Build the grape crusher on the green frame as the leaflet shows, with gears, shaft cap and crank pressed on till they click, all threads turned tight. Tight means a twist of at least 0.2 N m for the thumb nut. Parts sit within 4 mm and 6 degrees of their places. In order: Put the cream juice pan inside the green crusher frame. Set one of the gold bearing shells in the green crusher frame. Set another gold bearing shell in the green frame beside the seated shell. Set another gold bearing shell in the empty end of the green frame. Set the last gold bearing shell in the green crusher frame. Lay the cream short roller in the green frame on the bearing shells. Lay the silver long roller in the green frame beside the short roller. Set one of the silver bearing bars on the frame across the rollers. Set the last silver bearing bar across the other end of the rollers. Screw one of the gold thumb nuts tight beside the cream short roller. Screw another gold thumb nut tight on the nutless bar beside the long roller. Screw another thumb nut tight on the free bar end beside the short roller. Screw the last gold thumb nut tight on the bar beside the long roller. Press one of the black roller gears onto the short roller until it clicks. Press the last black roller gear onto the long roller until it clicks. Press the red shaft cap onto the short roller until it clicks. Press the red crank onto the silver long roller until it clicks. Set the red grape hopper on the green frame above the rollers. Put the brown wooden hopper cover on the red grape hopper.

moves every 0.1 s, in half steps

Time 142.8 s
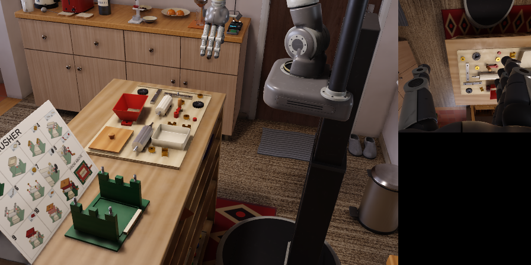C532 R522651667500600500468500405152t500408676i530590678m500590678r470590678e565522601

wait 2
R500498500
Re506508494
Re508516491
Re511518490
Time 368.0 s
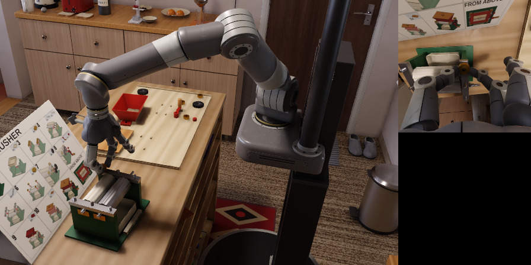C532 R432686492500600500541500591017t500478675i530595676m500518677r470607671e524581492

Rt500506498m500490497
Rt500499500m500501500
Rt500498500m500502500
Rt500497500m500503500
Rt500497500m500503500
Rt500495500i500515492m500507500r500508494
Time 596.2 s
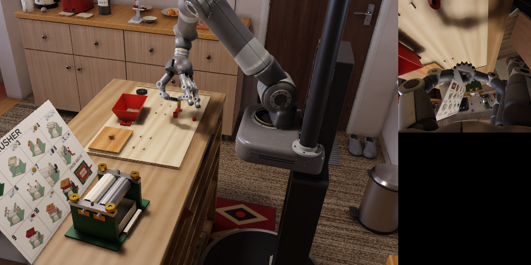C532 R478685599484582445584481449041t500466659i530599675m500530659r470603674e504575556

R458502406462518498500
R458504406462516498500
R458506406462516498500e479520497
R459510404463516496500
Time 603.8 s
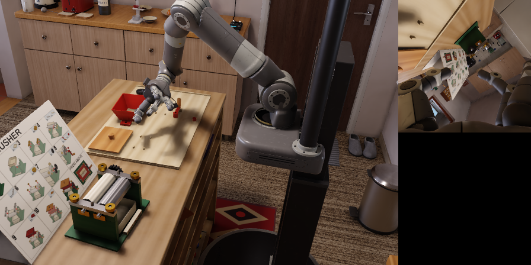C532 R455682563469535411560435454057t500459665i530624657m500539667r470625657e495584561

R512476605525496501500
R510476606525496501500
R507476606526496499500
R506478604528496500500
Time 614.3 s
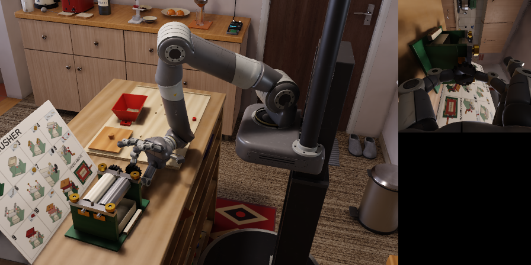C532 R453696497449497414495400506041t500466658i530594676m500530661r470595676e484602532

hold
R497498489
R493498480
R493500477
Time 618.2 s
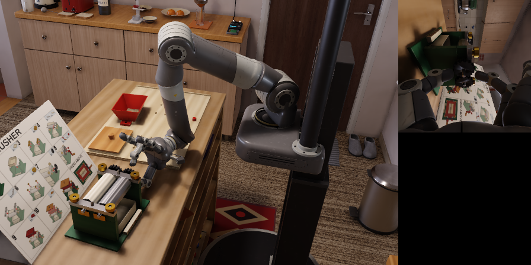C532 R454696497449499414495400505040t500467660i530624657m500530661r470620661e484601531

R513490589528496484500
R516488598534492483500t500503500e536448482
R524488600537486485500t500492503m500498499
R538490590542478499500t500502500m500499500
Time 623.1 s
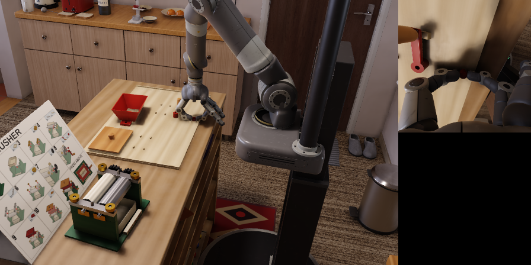C532 R502718619502600500600498495013t500478657i530619661m500514659r470616664e507572558

R500500500i500492506r500493505
R500496500i500492505r500492505
R500490500i500492505r500492505
R500484500i500492505m500492497r500493504
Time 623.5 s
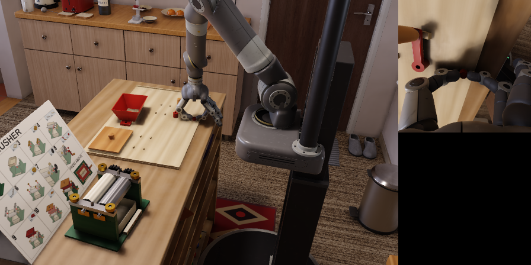C532 R502717619502600500600498495013t500478657i530609668m500514659r470607671e507572557

R500482500i500492504r500493504
R500482500i500492504r500494503
R500486500i500493504r500495502
hold
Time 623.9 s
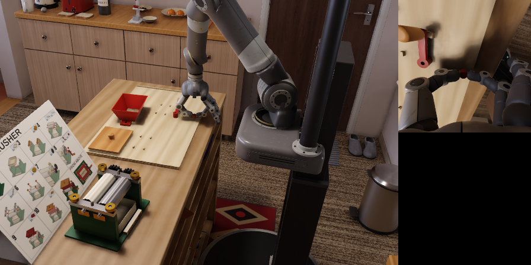C532 R502714619502600500600498495013t500478657i530600673m500514660r470599675e510570555

Ri500496503m500491496r500496502
hold
hold
R496472495496504500500
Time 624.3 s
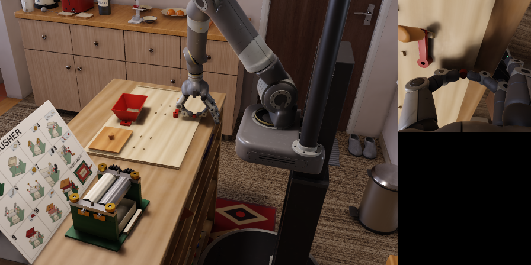C532 R502714619502600500600498495013t500478657i530596676m500514660r470595676e510570555

R490444489490508501500
R475430471483514506500
R460430453477520507500
R450440440471522506500i500499500r500499500
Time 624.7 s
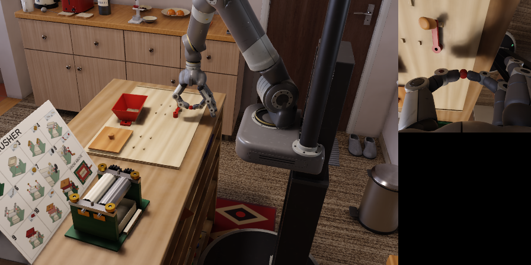C532 R498701614499600491599500487013t500478657i530596676m500514660r470595676e518564551

R445454428467524504500
R442468421465526505500
R442476417463526504500
R445482416460526502500
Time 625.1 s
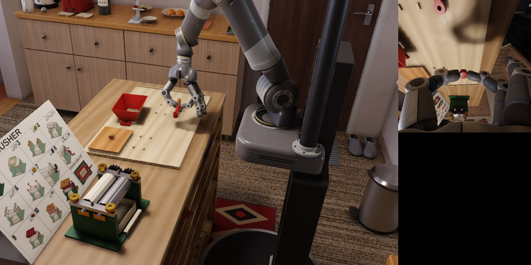C532 R484691595492593465594496466013t500478657i530595676m500514660r470594677e520563550

R447486413458526501500
R446492410454528499500
R449496409453528498500
R449500409454526496500
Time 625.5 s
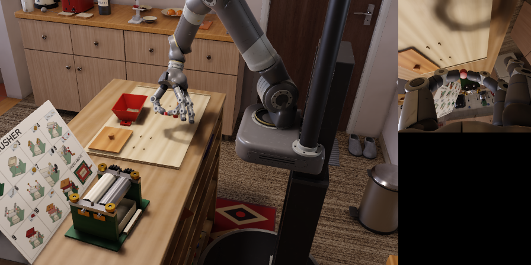C532 R473689575484578440585480451013t500478657i530595676m500514660r470594677e514566552

R450502408452524495500
R453506407451522492500
R454508408452520490500
R455510404452518490500
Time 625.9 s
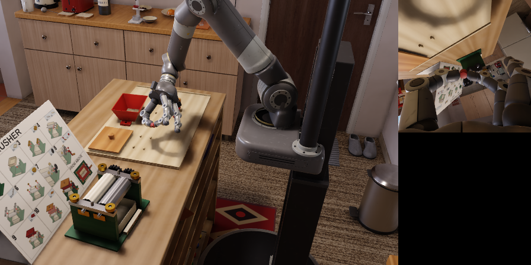C532 R464689557477558422576460448013t500478657i530595676m500514660r470594677e505574554

R458512403453516489500
R458514403454514487500
R459516404456512488500
R460516402458508489500
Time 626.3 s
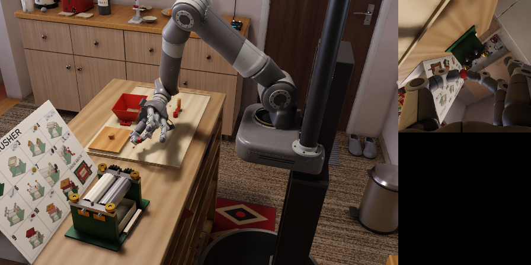C532 R454691535473532409565436458013t500478657i530595676m500514660r470594677e494585554

R461516400460506488500
R463518401463506488500
R465518405467504490500
R473516424476504493500
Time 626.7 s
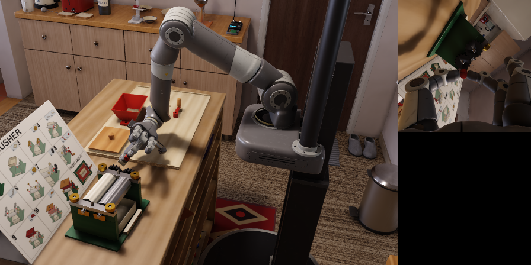C532 R446694513471507405556421477013t500478657i530595676m500514660r470594677e485598551

R482512448484502495500
R493504473
R498502492
R500500500500502500500
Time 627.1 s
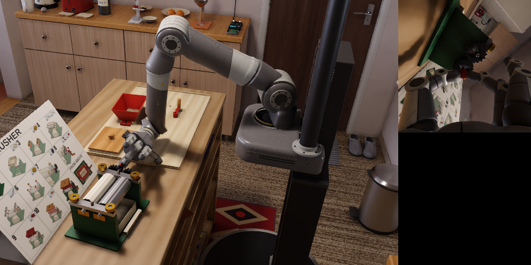C532 R443696503470499404554417484013t500478657i530595676m500514660r470594677e482602548

hold
R499500497
R495498485
R489498475
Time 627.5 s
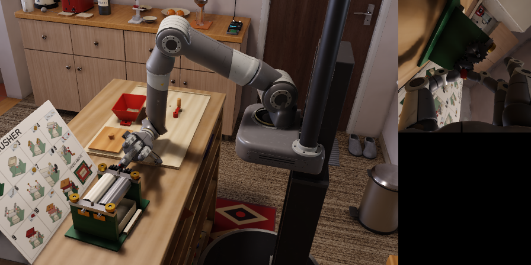C532 R442696502470499405553417484013t500478657i530595676m500514660r470594677e482602547

R487498474
R492500479
R497500489
hold
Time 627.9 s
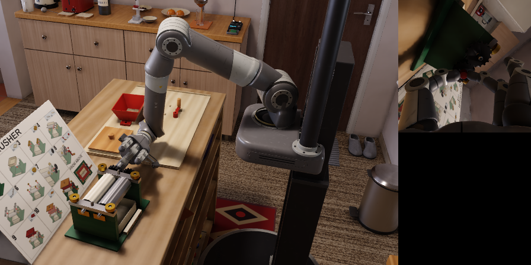C532 R441696497470499405553417484013t500478657i530595676m500514660r470594677e482602543

hold
Rt500503499m500496498
Rt500500499m500499500
Rt500498500m500501500
Rt500497500m500502500
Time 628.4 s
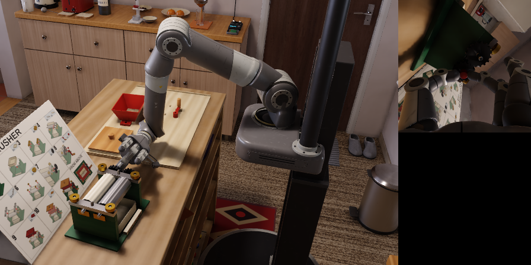C532 R441696497470499405553417484014t500478657i530595676m500515661r470594677e482602543

Rt500497500m500503500
hold
Rt500499500i500504498m500503500r500504498
Rt500502500i500515492r500516492
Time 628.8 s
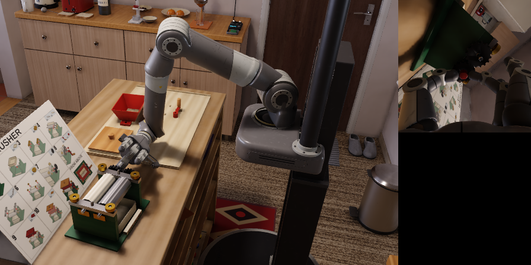C532 R441696497470499405553417484020t500475657i530595676m500519661r470595676e482602543

Ri500517491r500517491
R501500505i500516490r500516490
R502500508i500515489r500514490
R502498508i500512490r500513490
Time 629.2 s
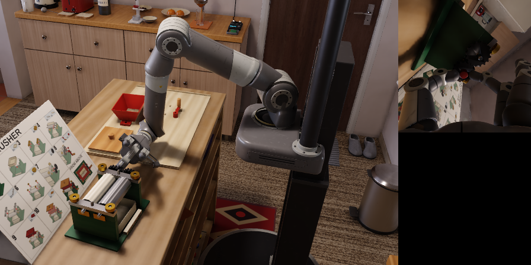C532 R441696498470499405553417484020t500477657i530615664m500520661r470615665e482602544

R501498505i500509493
Rr500505496
hold
Rr500501499
hold
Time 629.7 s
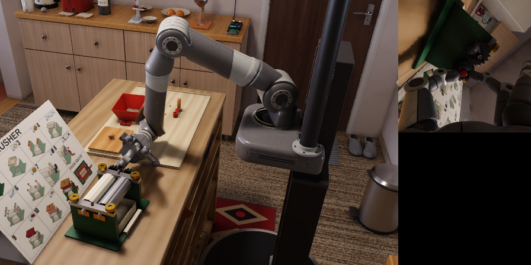C532 R441696499470499405553417484020t500477657i530625657m500520661r470624657e482602545

Rt500505501m500494500
hold
Rm500494499
Rt500499500m500498500
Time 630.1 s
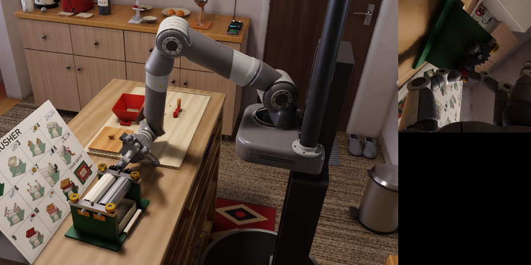C532 R441696499470499405553417484012t500480659i530624657m500515661r470624657e482602545

Rt500502498i500499501m500494497r500498502
Ri500497502m500495497r500495504
Rt500504498i500497503m500495497
Ri500496503m500495498
Rt500504498i500494505r500495504
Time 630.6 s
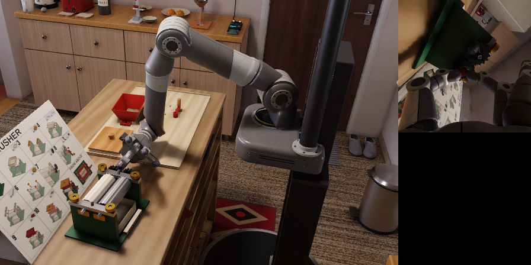C532 R441696499470499405553417484010t500480658i530622659m500514660r470619661e482602545

Rt500505498m500493497r500495504
Rt500506497i500494504r500494504
R499500497i500496503m500492496r500495503
R498500492t500507497i500496503m500491496r500496503
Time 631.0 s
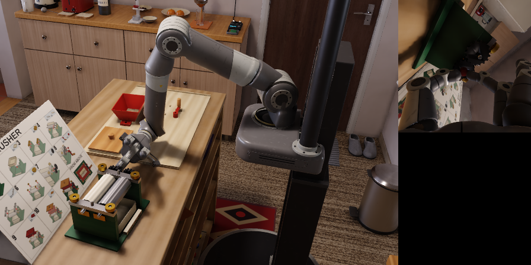C532 R441696499470499405553417484010t500481658i530614665m500514660r470613666e482602544

R495500488i500496503m500490495r500497502
R496500484
R496500484t500508496i500497502m500488494r500497502
hold
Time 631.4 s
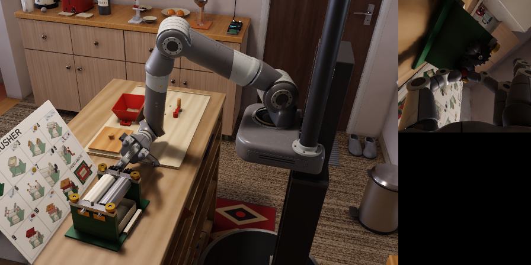C532 R441696498469499405553417484010t500481657i530610669m500515660r470609669e482602544

Rt500508496i500497502m500486494r500497502
Rt500509496m500485493r500496502
hold
R497500489t500510495i500497501m500484492r500497502
R501500498i500497501m500483492r500497502
R504500505t500511495i500496502r500497502
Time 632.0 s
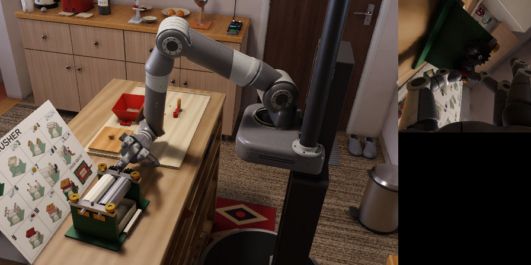C532 R441696499470499405553417484010t500481658i530605671m500514660r470604672e482602544

R506500510t500511494i500495503m500482491r500497502
R506500513t500512493i500495503m500482489r500497502
Ri500496502m500481488r500496502
R501500505t500514491i500496502m500479487
hold
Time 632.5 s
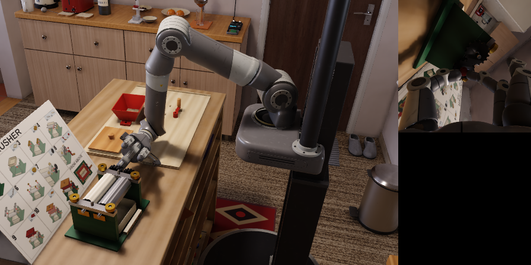C532 R441696500470499405553417484009t500481659i530599674m500514661r470599675e482602545

Rt500515491i500497501m500478486r500497501
Rt500508496i500499500m500488494r500499500
Rt500500499i500502499m500500499r500501500
Rt500498500m500502500r500502499
Rt500497499m500503499
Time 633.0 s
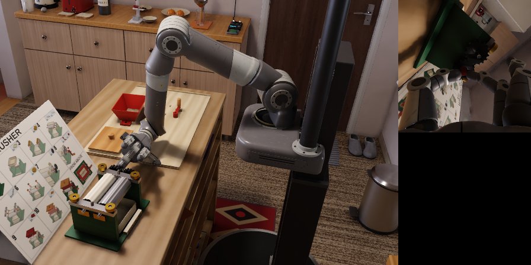C532 R441696500470499405553417484011t500480659i530599674m500514661r470598675e482602546

Rt500495500m500505500
Rt500490500i500513493m500512500r500513493
Rt500493499i500519489m500510499r500516490
Rt500496499i500517489r500516490
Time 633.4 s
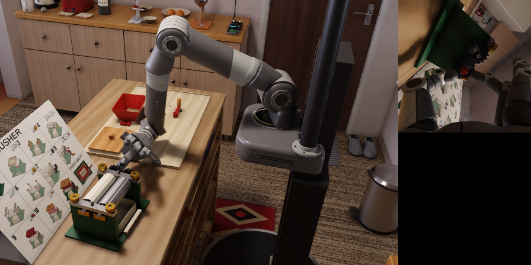C532 R441696501470499405553417484027t500473658i530610668m500524661r470608669e482602546

R500500500i500512491r500515489
Ri500508493r500511492
Rr500507494
Ri500503497
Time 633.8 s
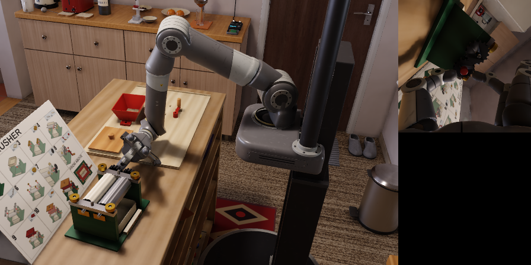C532 R441696501470499405553417484031t500472657i530620661m500526660r470623659e482602546

Ri500505496r500501499
Ri500503497r500504496
Ri500503497r500504496
R501500505
